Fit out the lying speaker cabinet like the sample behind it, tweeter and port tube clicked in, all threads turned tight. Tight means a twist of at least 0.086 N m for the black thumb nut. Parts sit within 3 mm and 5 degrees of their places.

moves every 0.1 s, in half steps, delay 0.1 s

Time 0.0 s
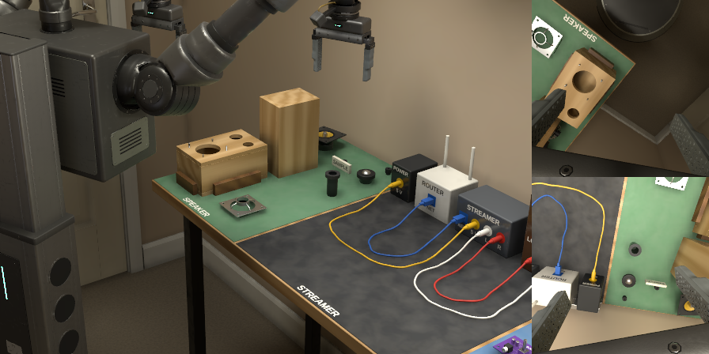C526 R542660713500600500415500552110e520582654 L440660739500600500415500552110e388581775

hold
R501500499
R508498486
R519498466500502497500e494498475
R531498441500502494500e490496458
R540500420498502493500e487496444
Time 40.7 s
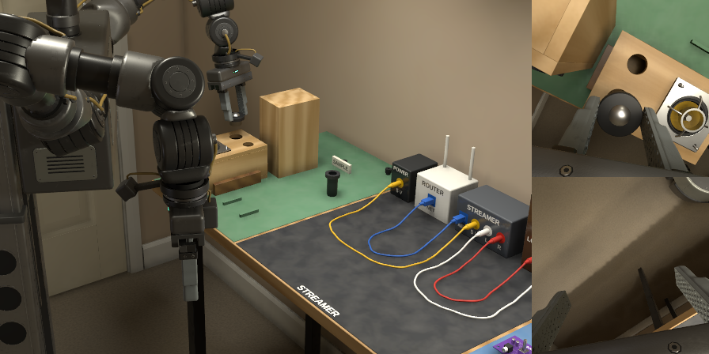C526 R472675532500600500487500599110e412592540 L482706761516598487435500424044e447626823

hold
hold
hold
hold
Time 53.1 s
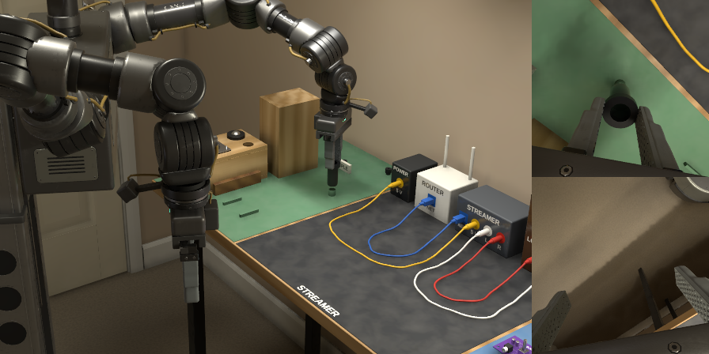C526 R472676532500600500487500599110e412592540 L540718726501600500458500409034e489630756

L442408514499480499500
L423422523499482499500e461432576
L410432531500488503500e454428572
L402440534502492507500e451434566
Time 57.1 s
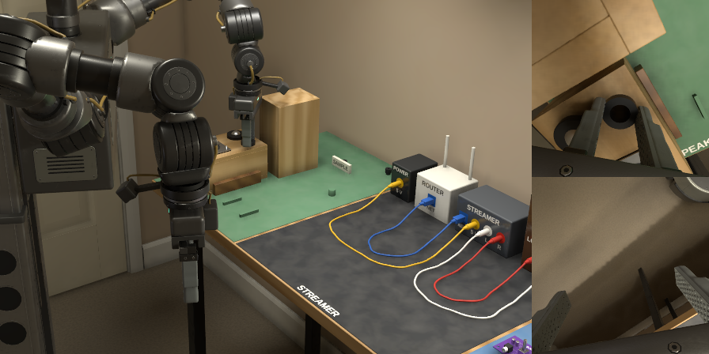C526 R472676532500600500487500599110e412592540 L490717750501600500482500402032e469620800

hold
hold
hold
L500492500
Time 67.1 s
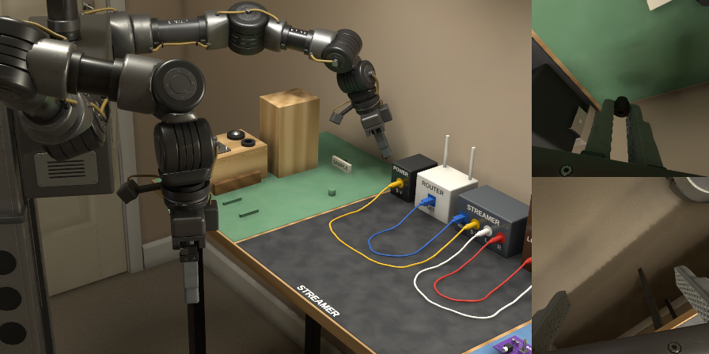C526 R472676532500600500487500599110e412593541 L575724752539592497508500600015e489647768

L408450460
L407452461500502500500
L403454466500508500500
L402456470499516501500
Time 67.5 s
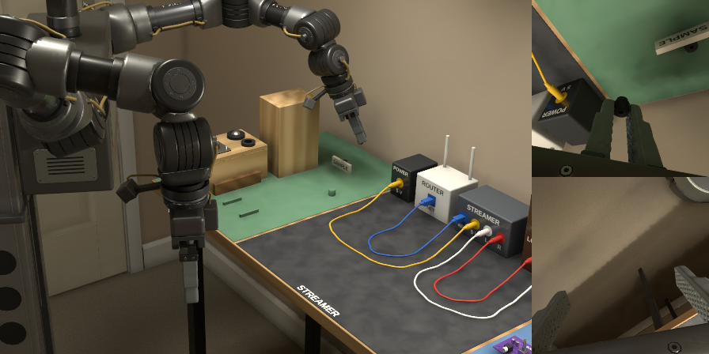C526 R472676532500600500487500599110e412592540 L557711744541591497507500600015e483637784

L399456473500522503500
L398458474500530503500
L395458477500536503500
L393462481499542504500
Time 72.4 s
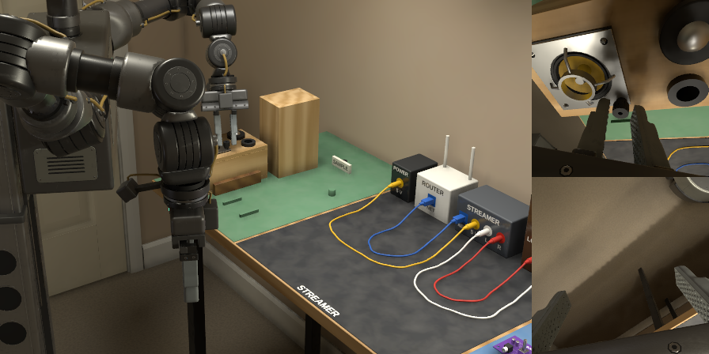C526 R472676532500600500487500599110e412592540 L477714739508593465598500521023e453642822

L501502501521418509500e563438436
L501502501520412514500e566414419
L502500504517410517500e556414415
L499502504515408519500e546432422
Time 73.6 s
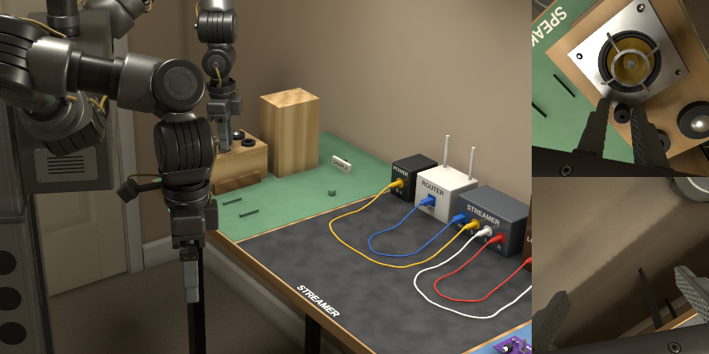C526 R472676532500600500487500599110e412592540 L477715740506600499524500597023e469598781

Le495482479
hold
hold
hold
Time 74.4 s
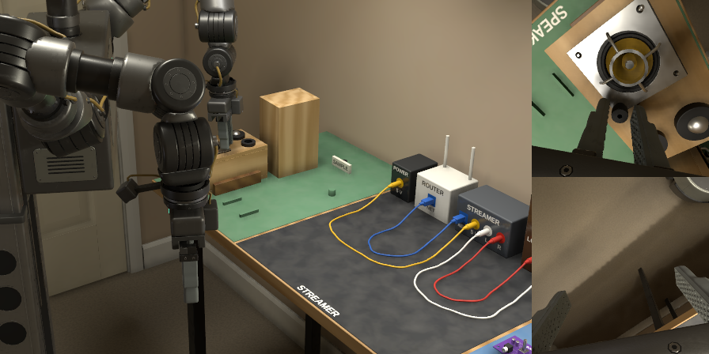C526 R472676532500600500487500599110e412592540 L477715740506600498523501597023e468592775

L500502500503516508500e507518515
L500502500503516508500e506518514
L500500500503512506500
hold
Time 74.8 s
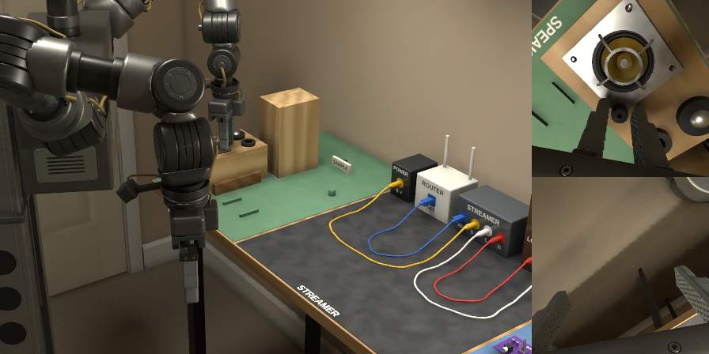C526 R472676532500600500487500599110e412592540 L477715740501600500533500595023e469595777

L499500501
hold
hold
L500500500500514500477e503514517
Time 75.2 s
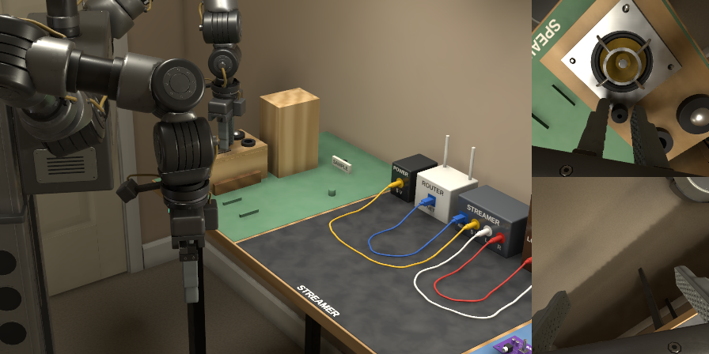C526 R472676532500600500487500599110e412592540 L477715740500600500534500594023e469596777

L500500500500532500500e505528532
L500500500499568501500e510556556
L500502503500602500500e511568561
L500500503500620500500
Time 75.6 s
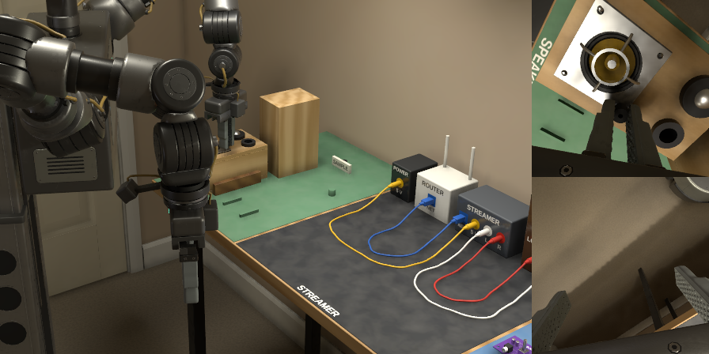C526 R472676532500600500487500599110e412592540 L477715740500600500563500577013e470601783

L500500503500624500500
L499502501500624500500
L499500501500624500500
L499500501500624500500e500502500
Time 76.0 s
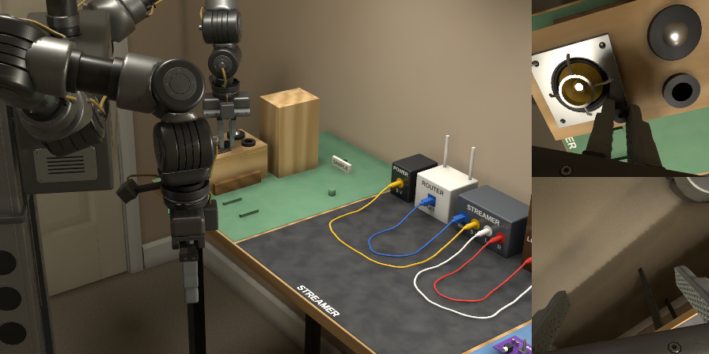C526 R472676532500600500487500599110e412592540 L477715740500600500600500502013e471608789

L499500501500626500500
L501500501500624500500e500500500
L501500501500624500500
L501500501500622500500
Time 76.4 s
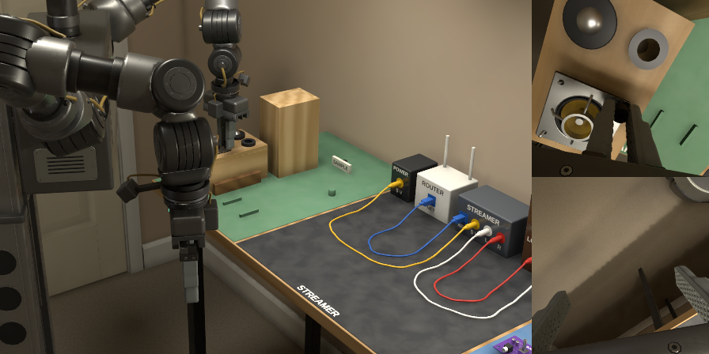C526 R472676532500600500487500599110e412592540 L477715740500600500565500424013e471609789

L501500501500624500500e500500500
L501500501500624500500
L501500501500624500500
L500500500500624500500e500502500
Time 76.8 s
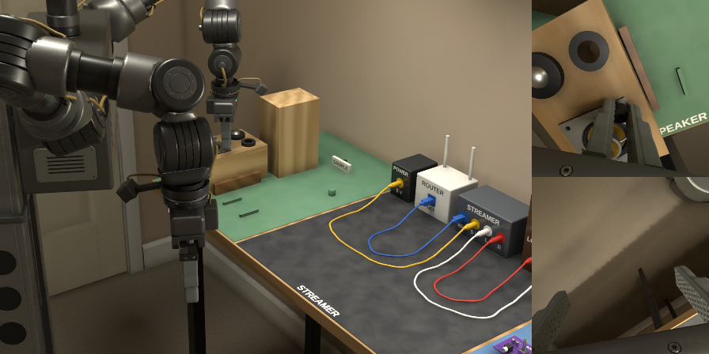C526 R472676532500600500487500599110e412592540 L477715740500600500484500401013e471609790

L500500500500626500500
L500500500500626500500e500500497
L500500500500624500500
L500500500500624500500e501500499
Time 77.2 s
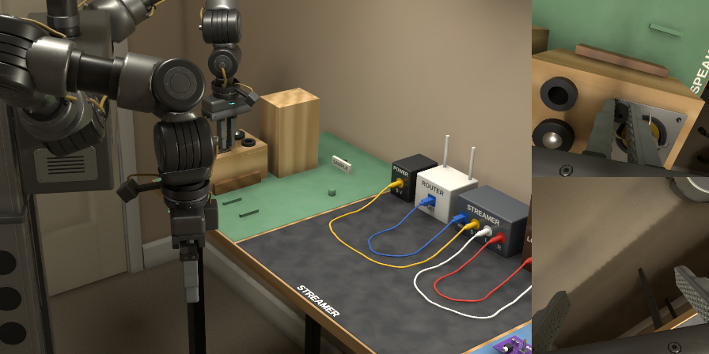C526 R472676532500600500487500599110e412592540 L477715741500600500414500450013e471610790

L500500500500624500500
L500500500500624500500
L500500500500624500500e500502500
L500500500500626500500
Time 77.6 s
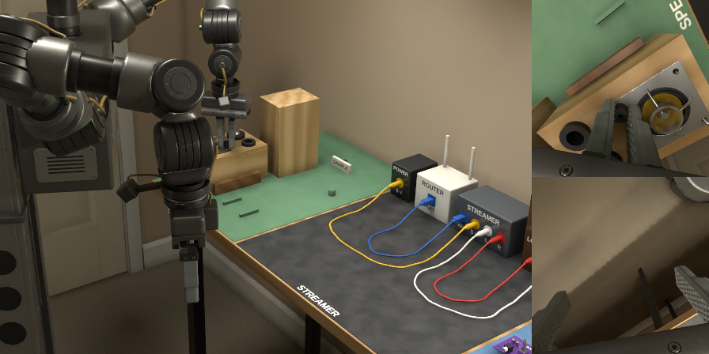C526 R472676532500600500487500599110e412592540 L477715741500600500406500534013e471611791

L500500500500624500500
L500500500499624501500e500502500
L500500500500616500500
L500500500500576500500
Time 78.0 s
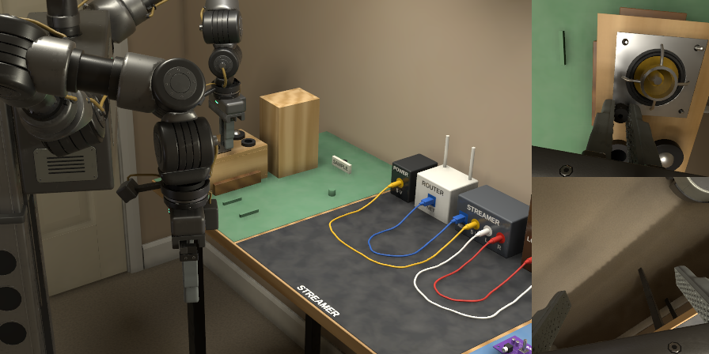C526 R472676532500600500487500599110e412592540 L477715740500600500466500594013e471611791

L500500500500530500500
L499500501500506500500
hold
hold
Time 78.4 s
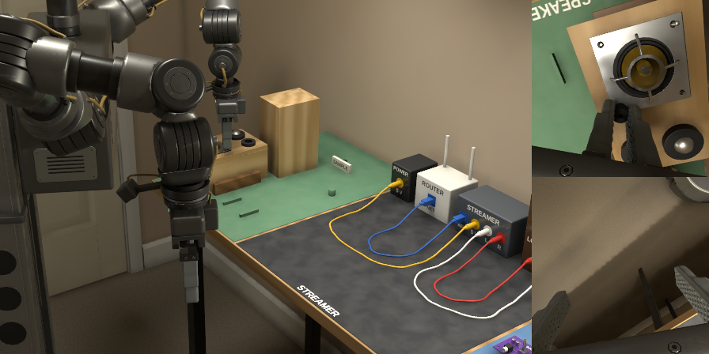C526 R472676532500600500487500599110e412592540 L477715740500600500489500599013e471611791

L499500501500486500510
L499500501500468500500
L500500500500430500500e500496497
L500500500500398500500
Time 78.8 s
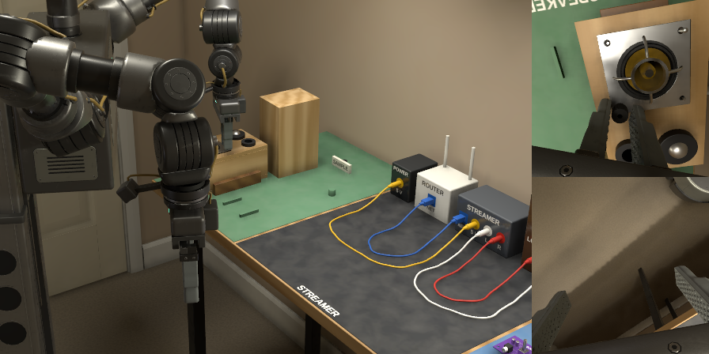C526 R472676532500600500487500599110e412592540 L477715741500600500473500596023e471611791

L500500500500380500500
L500500500500376500500e499496499
L500500500500376500500
L500500500500376500500
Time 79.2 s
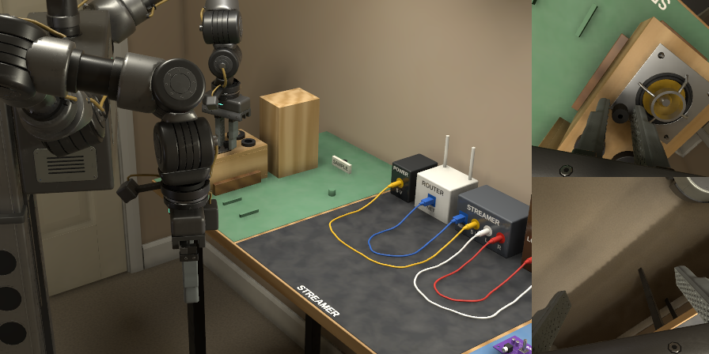C526 R472676532500600500487500599110e412592540 L477715741500600500410500545023e471611791

L500500500500374500500e500496497
L500500500500376500500
L500500500500376500500
L500500500500374500500e498496496
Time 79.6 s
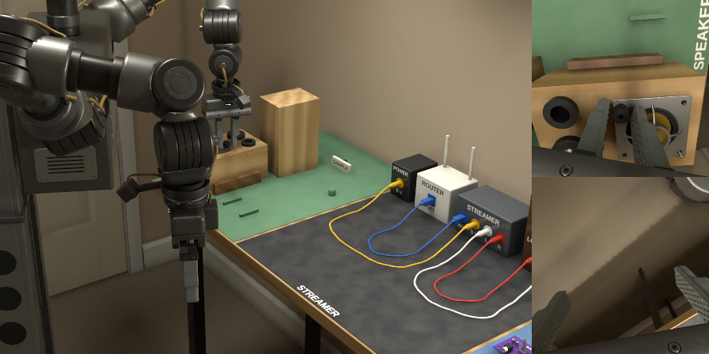C526 R472676532500600500487500599110e412592540 L477715741500600500409500459023e471610790

L500500500500376500500
L500498500501376499500
L500498500501374501500e500496497
L500500500501374501500
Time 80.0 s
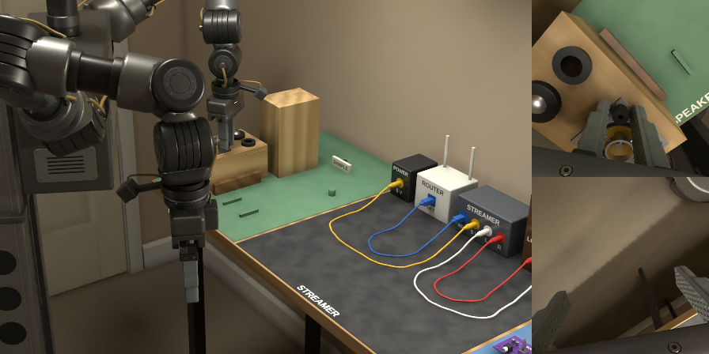C526 R472676532500600500487500599110e412592540 L477715740500600500473500404023e471610790

L500500500500374500500e500494494
L499500501501376499500
L499500501501376499500
L499500499500376500500e500498497
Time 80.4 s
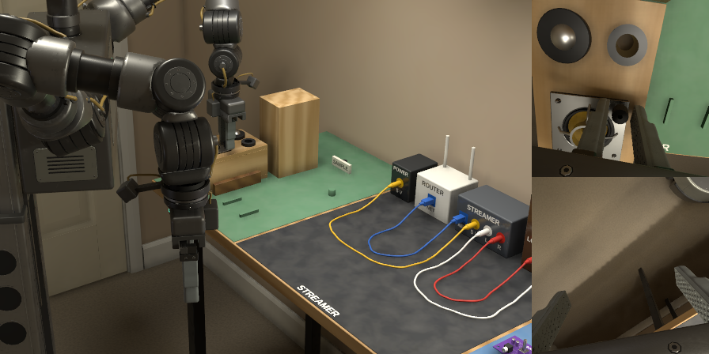C526 R472676532500600500487500599110e412592540 L477715741500600500558500418023e471608789

L500500500500376500500
L500500500500374500500
L500500500500376500500e499496499
L500500500500376500500
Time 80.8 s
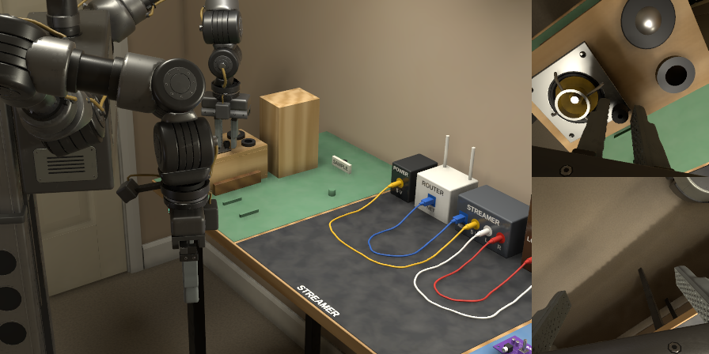C526 R472676532500600500487500599110e412592540 L477715740500600500600500493023e471609789

L500500500500376500500
L500500500500374500500e500496497
L499500501500374500500
L499500501500384500500
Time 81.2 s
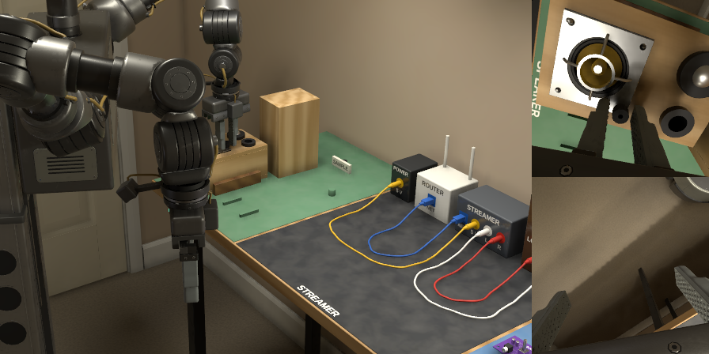C526 R472676532500600500487500599110e412592540 L477715740500600500569500572023e471608789

L500500500500424500500
L500500500500468500500
hold
hold
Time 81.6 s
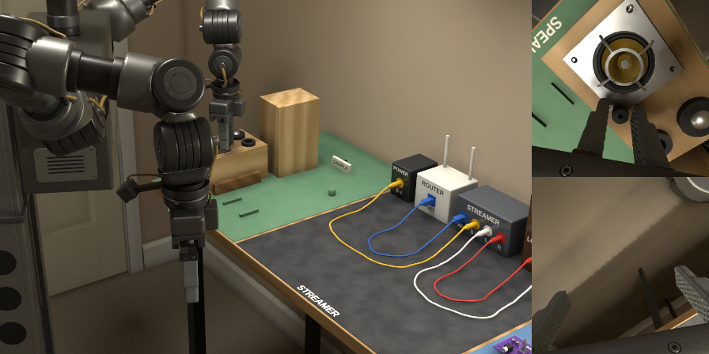C526 R472676532500600500487500599110e412592540 L477715740500600500531500595023e471608789

L500500500500514500476e498494496
L500500500500534500500
L500498500500570500500
L500498500500602500500
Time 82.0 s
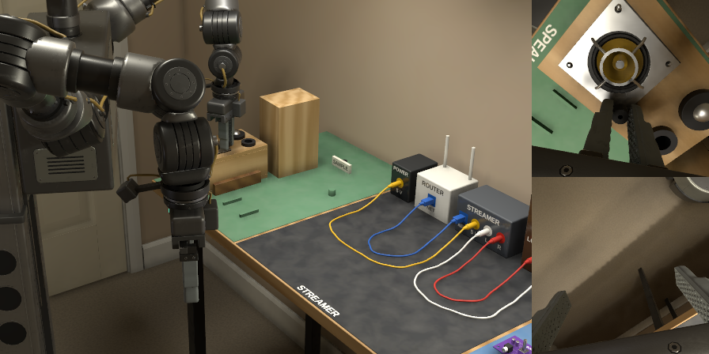C526 R472676532500600500487500599110e412592540 L477715740500600500546500589015e471607788

L500498500500620500500e500500500
L500498500500624500500
L500498500500624500500e500498500
L500500500500626500500
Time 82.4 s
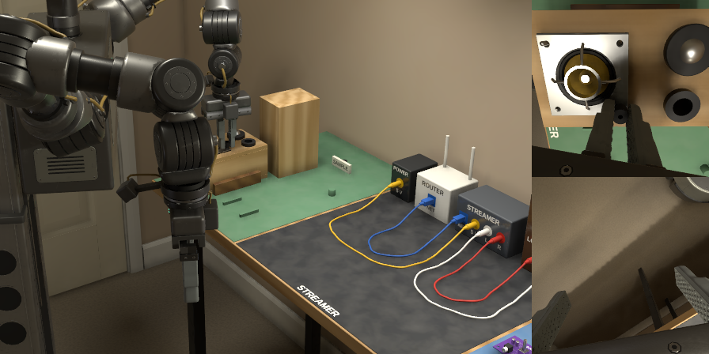C526 R472676532500600500487500599110e412592540 L477715740500600500597500526014e471608789

L500498500500626500500
L500498500500624500500e499500501
L500498500499624501500
L500500500500626500500e500498500
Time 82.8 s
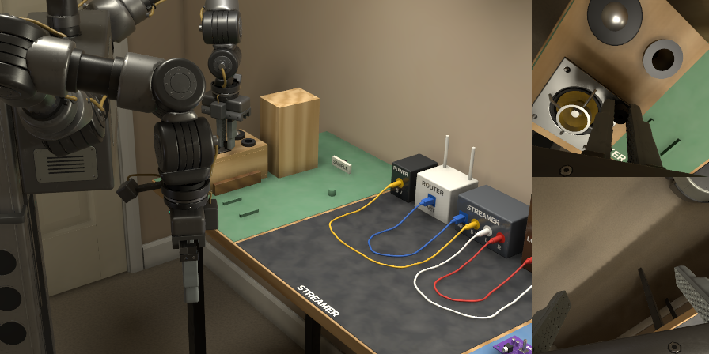C526 R472676532500600500487500599110e412592540 L477715740500600500581500442014e471609789

L500500500500626500500
L500498500500624500500
L500500500500626500500e499502501
L500500500500626500500
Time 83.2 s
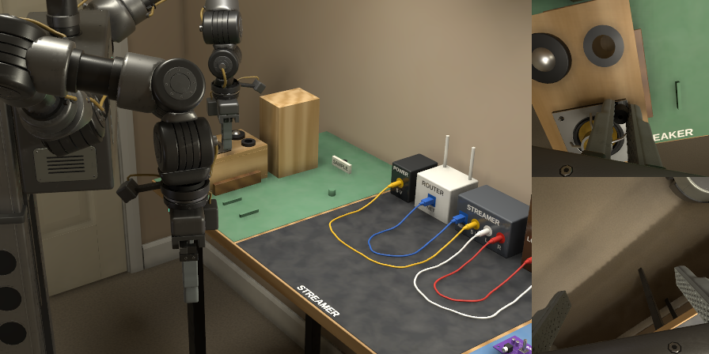C526 R472676532500600500487500599110e412592540 L477715740500600500506500400014e471609790

L500498500500624500500
L500498500500624500500e501500499
L500500500500626500500
L500500500500624500500
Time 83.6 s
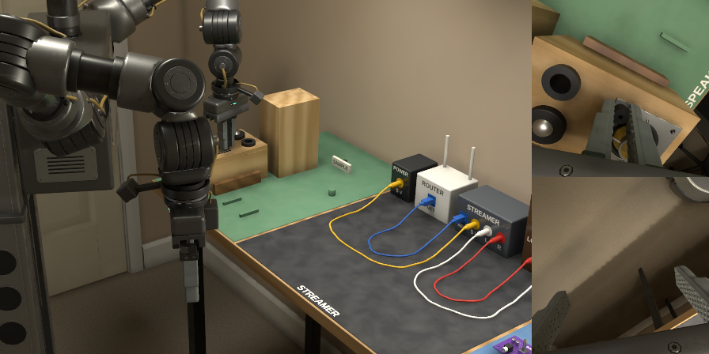C526 R472676532500600500487500599110e412592540 L477715740500600500427500432014e471610790

L500498500500626500500e499502501
L500498500500626500500
L500498500500626500500e499498501
L500500500500626500500
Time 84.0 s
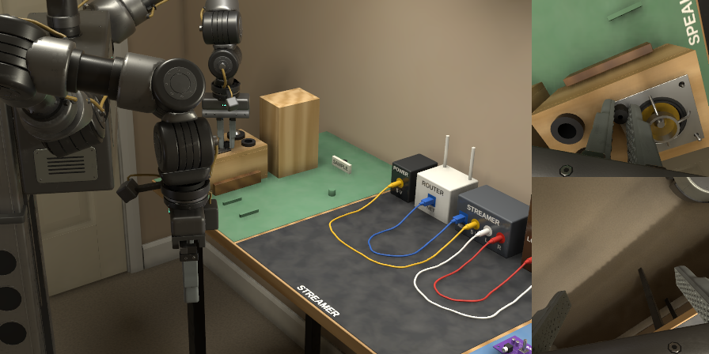C526 R472676532500600500487500599110e412592540 L477715740500600500401500513014e471611790

L500498500500626500500e500500503
L500498500499626501500
L500500500499626501500e499500501
L500500500500616500500
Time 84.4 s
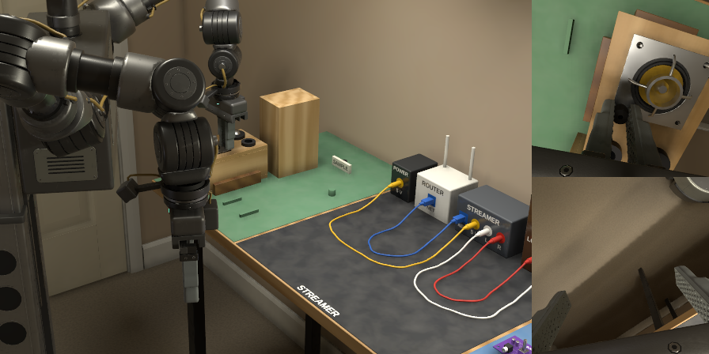C526 R472676532500600500487500599110e412592540 L477715740500600500447500585014e472611791

L500500500500576500500
L500498500500532500500
hold
hold
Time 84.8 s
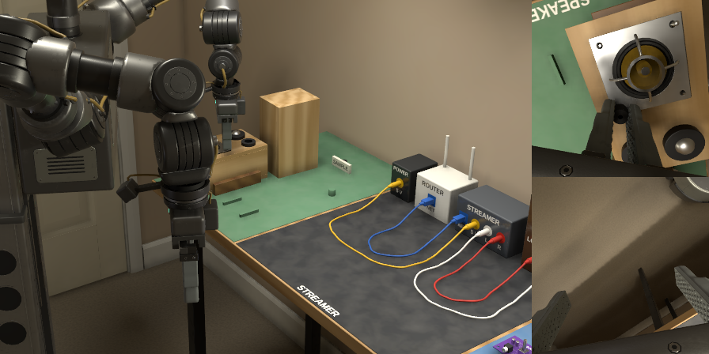C526 R472676532500600500487500599110e412592540 L477715740500600500490500599014e471611791

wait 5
L500496500500486500510
L500496500500468500509
L500496500500430500500e498494496
L499498501500398500500
